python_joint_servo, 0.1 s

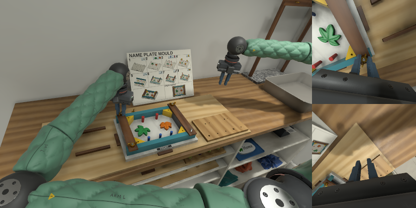R joints 112 43 -98 113 -73 90 -83, 683 -125 181, 0 0 -100, -47 -88 0, 19. L joints 91 73 -83 113 93 -97 5, 675 455 89, -1 0 -100, 58 81 0, 18. Torso joints 479. Camera 26 570 647, 73 -33 -60, -35 -93 9
right.servo_j([1.951, 0.745, -1.708, 1.974, -1.275, 1.569, -1.441])
right.gripper.move(0.019)
left.servo_j([1.586, 1.267, -1.442, 1.972, 1.629, -1.699, 0.088])
left.gripper.move(0.018)
torso.move(0.479)

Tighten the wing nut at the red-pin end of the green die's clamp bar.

right.servo_j([1.951, 0.745, -1.708, 1.975, -1.274, 1.570, -1.441])
left.servo_j([1.590, 1.269, -1.444, 1.973, 1.629, -1.696, -0.324])
left.gripper.move(0.000)
